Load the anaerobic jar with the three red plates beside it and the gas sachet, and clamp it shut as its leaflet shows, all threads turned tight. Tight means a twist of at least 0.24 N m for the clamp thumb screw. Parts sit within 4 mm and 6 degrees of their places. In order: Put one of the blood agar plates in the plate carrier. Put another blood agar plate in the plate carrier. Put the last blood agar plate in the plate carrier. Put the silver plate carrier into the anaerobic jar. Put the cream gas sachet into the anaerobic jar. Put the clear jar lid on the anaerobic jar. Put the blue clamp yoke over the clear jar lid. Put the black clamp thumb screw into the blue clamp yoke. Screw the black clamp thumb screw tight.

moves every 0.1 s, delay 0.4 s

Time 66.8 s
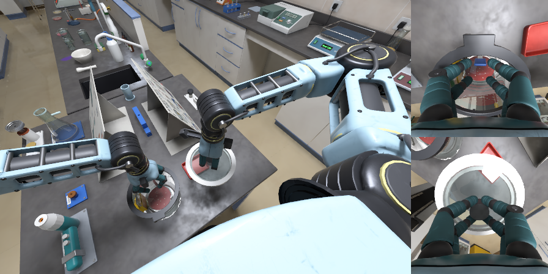C555 R506612310499600500523500597004t519490630i519511630m481512629r481488630e580545326 L456631297500600500593500538025t519521631i519479631m481479631r481521631e396548257

Ri503476487m503476487r503525486 Lt500492497i500510496m500508497r500492497
Ri503476487m503477487r503525486 Lt500480492i500527488m500522488r500478488
Ri503476487m503477487r503525486 Lt500472486i500538477m500533477r500467478
Ri503476487m503477487r503525486 Lt499471484i500541473m500530477r500470477
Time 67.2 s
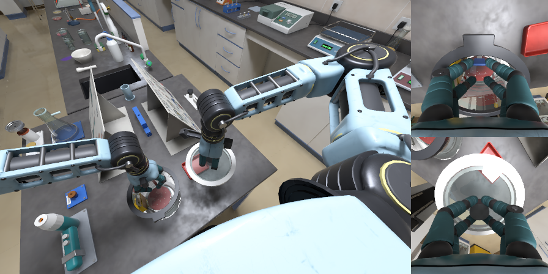C555 R506612310499600500523500597004t519490630i519511630m481512629r481488630e580545326 L455630297500600500593500538018t519517632i519483631m481487631r481515631e396548257

Ri503476487m503476487r503525486 Lr500471478
Ri503476487m503476487r503525486
Ri503476487m503476487r503525486 Lt500472484
Ri503476487m503476487r503525486
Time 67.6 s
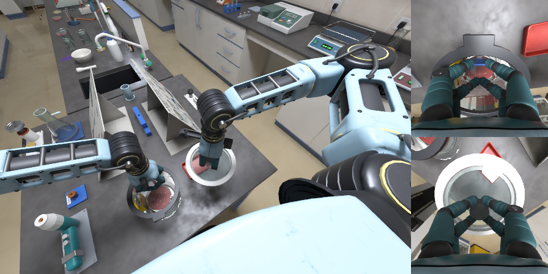C555 R506612310499600500523500597004t519490630i519511630m481512629r481488630e580545326 L456631297500600500593500538013t518514631i519485630m481496627r481505627e396548257

Ri503476487m503477487r503525485
Ri503476487m503477487r503525485
Ri503476487m503477487r503525485 L500499499
Ri503476486m503476486r503525485 L501498499
Ri503476486m503476486r503525485 Le502496502
Ri503476486m503476486r503525485 L501498499
Ri503476486m503476486r503525485 L501499500
R500499499i503475486m503476486r503525485 L501500500
Ri503475486m503476486r503525485 L500500500
Ri503475486m503476486r503525485
